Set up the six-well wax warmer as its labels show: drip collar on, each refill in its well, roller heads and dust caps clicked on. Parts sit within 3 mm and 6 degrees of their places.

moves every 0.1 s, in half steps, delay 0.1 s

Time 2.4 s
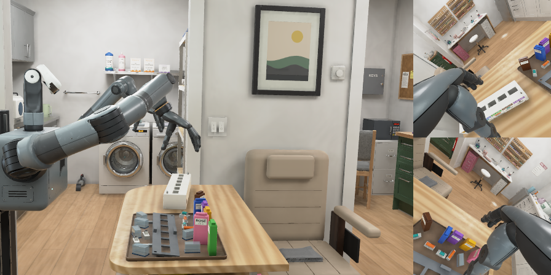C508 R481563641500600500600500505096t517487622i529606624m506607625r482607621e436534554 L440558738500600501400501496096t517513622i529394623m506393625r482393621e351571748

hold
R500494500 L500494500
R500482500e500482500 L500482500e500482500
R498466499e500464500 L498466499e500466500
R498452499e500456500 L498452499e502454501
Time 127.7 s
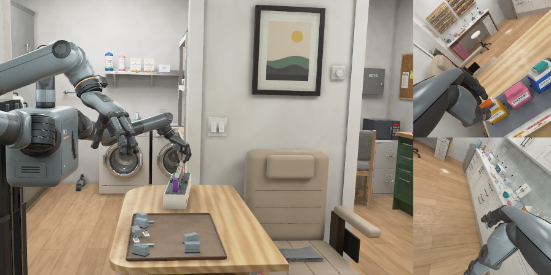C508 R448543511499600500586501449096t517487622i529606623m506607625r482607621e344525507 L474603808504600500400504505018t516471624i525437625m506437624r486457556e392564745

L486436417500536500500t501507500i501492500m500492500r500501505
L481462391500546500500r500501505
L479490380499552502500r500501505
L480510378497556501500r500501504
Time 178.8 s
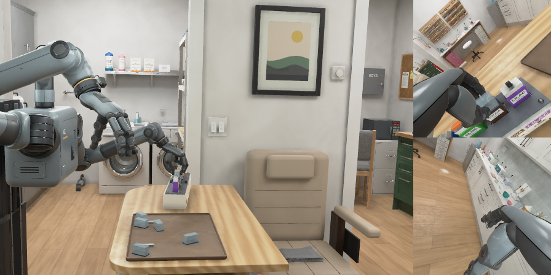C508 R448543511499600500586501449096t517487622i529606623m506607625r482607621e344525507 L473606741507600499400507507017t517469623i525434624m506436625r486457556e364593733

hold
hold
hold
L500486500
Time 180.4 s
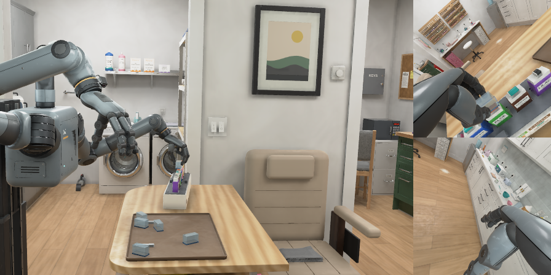C508 R448543511500600500586501449096t517487622i529606623m506607625r482607621e344525507 L473599758506600499401506509017t516469623i525435624m506436625r486457556e369587738

L499514502
L499524502
L499530502t505463482i498519493
L500530500
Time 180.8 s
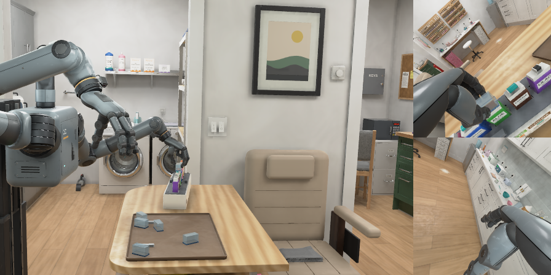C508 R448543511500600500586501449096t517487622i529606623m506607625r482607621e344525507 L473603758506600499401506509017t516469623i525435624m506436625r486457556e368589737

L500532500
L500532500
L500532500
L500542500
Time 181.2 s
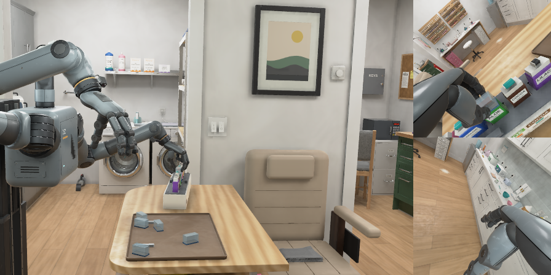C508 R447543510500600501586500449096t517487622i529606623m506607625r482607621e344524507 L473607758508600500401508509017t516469623i525435624m506436625r486457556e368590736

L499544502t505464483
L501540503
L501524503496502505500
L501506503
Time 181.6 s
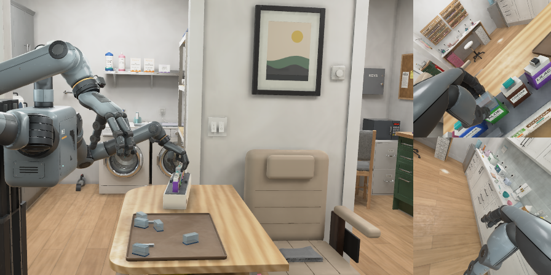C508 R447543510500600501586500449096t517487622i529606623m506607625r482607621e344525507 L473607758508600500401508510017t516469622i525435624m506436625r486457556e367590736

L501504503
L500504500
hold
hold
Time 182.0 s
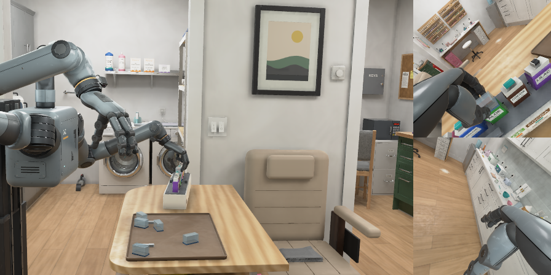C508 R447543510500600500586501449096t517487622i529606623m506607625r482607621e344525507 L473606758507600499401507510017t516469623i525435624m506436625r486457556e368590736

L502484501
L501462503
L500440517
L499434536
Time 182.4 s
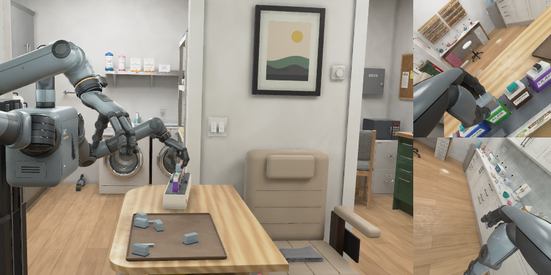C508 R448543511499600500586501449096t517487622i529606623m506607625r482607621e344525507 L473599760506600499401507510017t516469623i525435624m506436625r486457556e369587738

L502460561
L502496576
L502520561
L501528535
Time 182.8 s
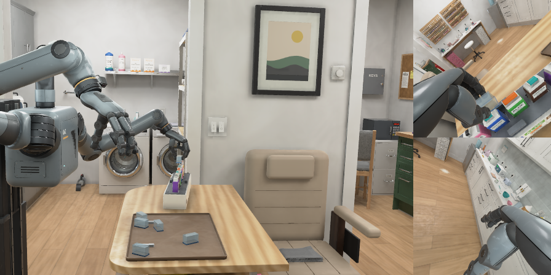C508 R448543511500600500586501449096t517487622i529606623m506607625r482607621e344525507 L473596773506600498401506510017t516469623i525435624m506436625r486457556e374582741

L501518513
hold
L499500497
hold
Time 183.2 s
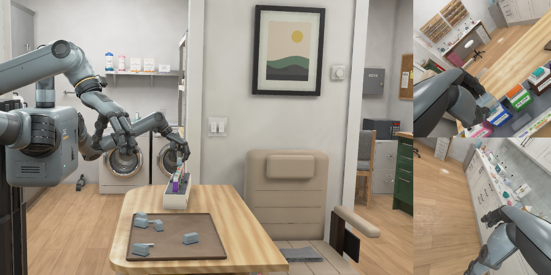C508 R448543511500600500586501449096t517487622i529606623m506607625r482607621e344525507 L473598775506600499401506510017t516469623i525435624m506436625r486457556e374582740

hold
hold
L499510502500496500500
L499522504500494500500
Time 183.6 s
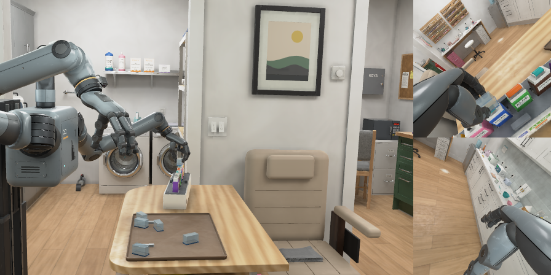C508 R448543511500600500586501449096t517487622i529606623m506607625r482607621e344525507 L473599775506600499401506509017t516469623i525435624m506436625r486457556e374583740

L497530501
L500534500
L500534500
L500534500
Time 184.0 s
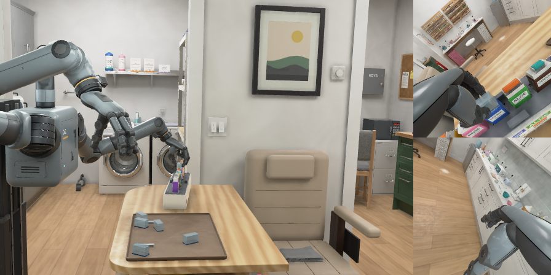C508 R448543511500600500586501449096t517487622i529606623m506607625r482607621e344525507 L473606775506600499400506507017t516469623i525435624m506436625r486457556e373586739

L500532500
L499542502
L501542503
L501540503
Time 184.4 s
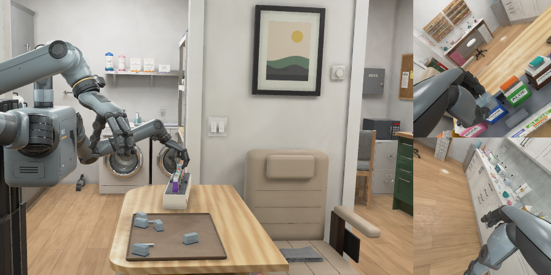C508 R447543509500600501586500449096t517487622i529606623m506607625r482607621e344524507 L473607775508600500401508507017t516469622i525435624m506436625r486457556e373586738

L501522503
L499504502
L501502503
hold
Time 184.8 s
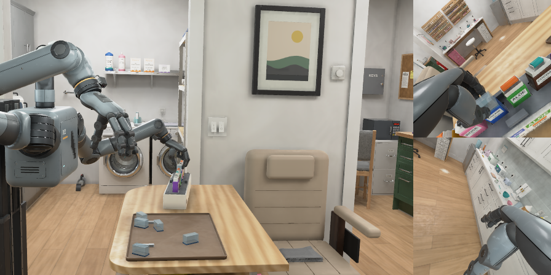C508 R448543511499600500586501449096t517487622i529606623m506607625r482607621e344525507 L473607775506600499400507507017t516469623i525435624m506436625r486457556e373586739

hold
hold
hold
L500516500t506463482
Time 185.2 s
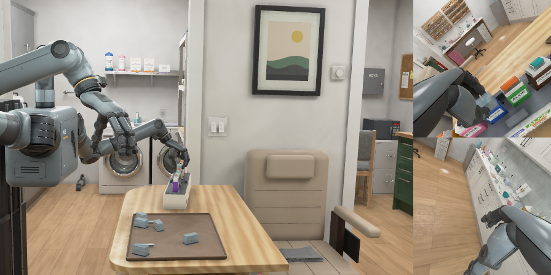C508 R447543511500600500586501449096t517487622i529606623m506607625r482607621e344525507 L473607775506600499400506507017t516469623i525435624m506436625r486457556e373586739

L500530500
L498542499t506462482i498520493
L500552500
L502554501
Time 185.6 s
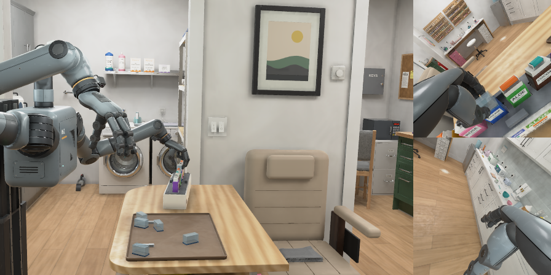C508 R447543510500600501586500449096t517487622i529606623m506607625r482607621e344524507 L473607775509600501401509507017t516469622i525435624m506435625r486457556e373587738

L501550503
L499530502
L499508502
L501506503
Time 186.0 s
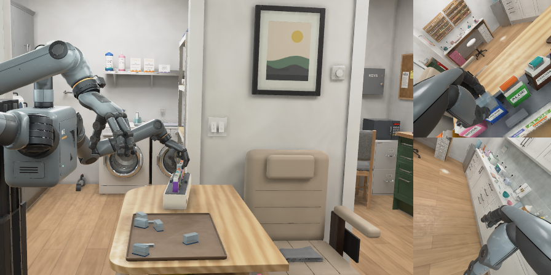C508 R447543510500600500586501449096t517487622i529606623m506607625r482607621e344525507 L473607775507600500401507507017t516469623i525435624m506435625r486457556e373586738

L500506500
hold
hold
hold
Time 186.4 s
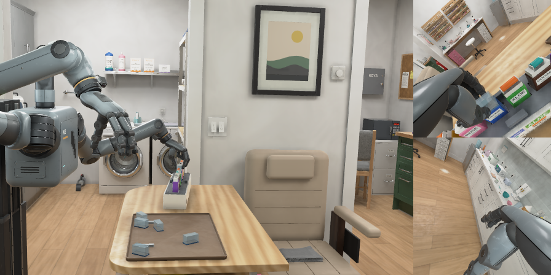C508 R447543510500600500586501449096t517487622i529606623m506607625r482607621e344525507 L473607775507600499400507507017t516469623i525435624m506436625r486457556e373586738

L500488500
L499466502
L502440518
L501432535
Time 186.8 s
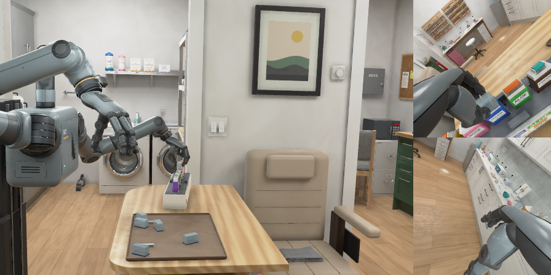C508 R448543511500600500586501449096t517487622i529606623m506607625r482607621e344525507 L473600777506600499400506507017t516469623i525435624m506436625r486457556e374583740

L501458558
L502494576
L502520561
L501528535
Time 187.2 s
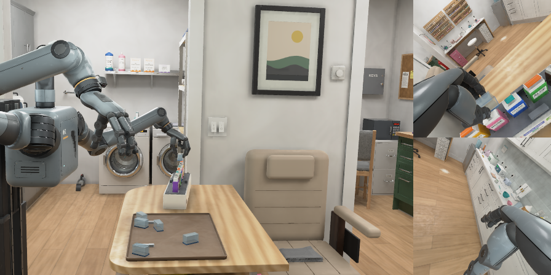C508 R448543511500600500586501449096t517487622i529606623m506607625r482607621e344525507 L473597790506600499400506508017t516469623i525435624m506436625r486457556e381576743

L501520513
hold
hold
hold
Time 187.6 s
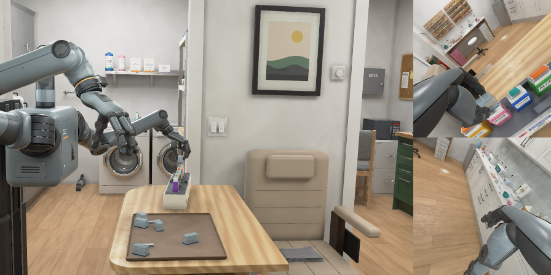C508 R448543511500600500586501449096t517487622i529606623m506607625r482607621e344525507 L473599792506600499400506508017t516469623i525435624m506436625r486457556e382576743

L500514500
L498526499
L498532499t505463482i498519493
L500530500501500498500
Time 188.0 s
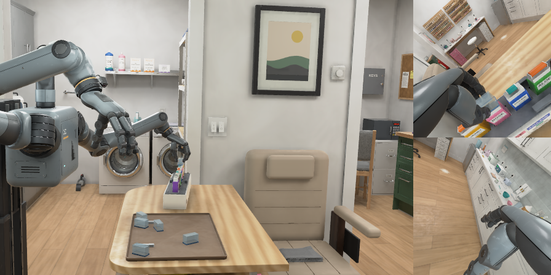C508 R448543511500600500586501449096t517487622i529606623m506607625r482607621e344525507 L473604792506600499400506507017t516469623i525435624m506436625r486457556e381578742

L500532500
L500532500
L500532500
L500542500
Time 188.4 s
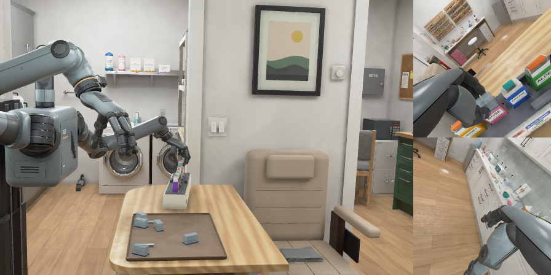C508 R447543510500600501586500449096t517487622i529606623m506607625r482607621e344524507 L473607792508600500401508507017t516469623i525435624m506435625r486457556e381580741

L500542500t506464483m500521490
L500538500
L502522501
L500504500
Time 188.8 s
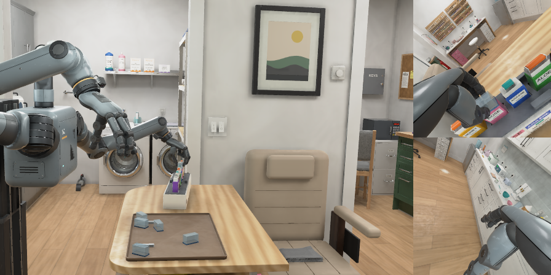C508 R447543510500600501586501449096t517487622i529606623m506607625r482607621e344525507 L473607792508600500401508507017t516469623i525435624m506435625r486457556e381580741

L500502500
L500502500
hold
hold
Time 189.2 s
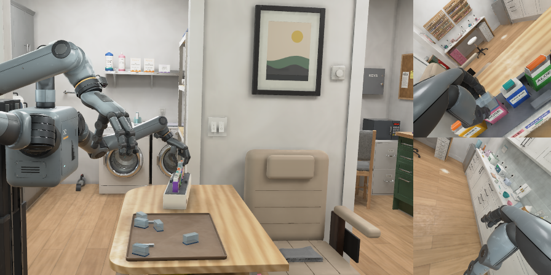C508 R448543511500600500586501449096t517487622i529606623m506607625r482607621e344525507 L473607792507600500401507507017t516469623i525435624m506436625r486457556e381580741

Lt504472489i499514496m500516494
L500504500t501490497i500505499m500506498
Lt500501500i500499500m500499500
L501498498t500501500i500499500
L501480498t500501500i500498500m500498500
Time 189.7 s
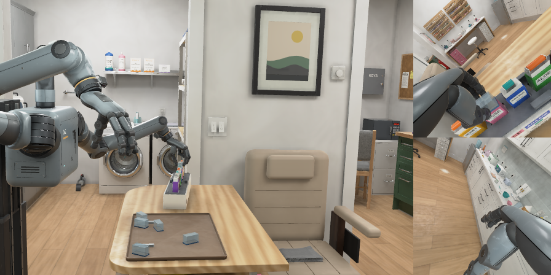C508 R448543511500600500586501449096t517487622i529606623m506607625r482607621e344525507 L473607792507600499401507507021t516472623i525433625m506434625r486457556e381580741

L498454493500502500500t500501500i500498500m500498500
L497426471500508500500t500506500i501494500m500495500r500501502
L493418441500516500500t501507500m500495499r500502506
L490436410500524500500i500497500r500503506
